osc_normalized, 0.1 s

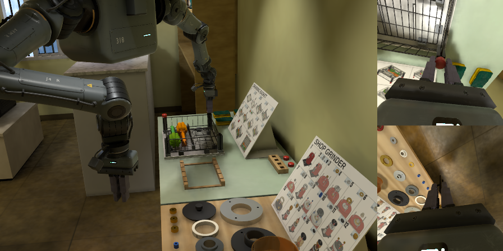R 250 -313 251, 0 0 -100, -94 -34 1, 12. L -76 797 125, 0 -1 -100, -59 81 -1, 26. Base. Camera 853 -933 742, -50 80 -34, 86 51 -4

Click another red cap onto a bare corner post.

[0.000, 0.000, 0.000, 0.000, 0.000, 0.000, 0.75, 0.000, -0.003, -0.016, 0.000, 0.000, 0.000, 0.98, 0.000, 0.000, 0.000]
